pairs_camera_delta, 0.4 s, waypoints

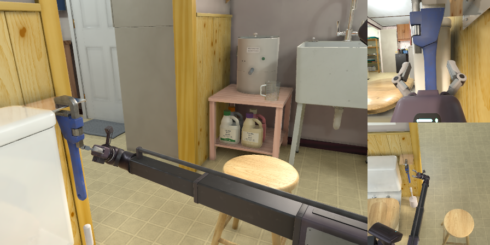R -343 84 991, -37 -30 -88, -90 -12 42, 70. Camera 1120, -3 -95 -32

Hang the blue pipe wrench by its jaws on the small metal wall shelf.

position x=+65 y=-9 z=+23 rotation rx=-0.1 ry=-0.1 rz=+0.1
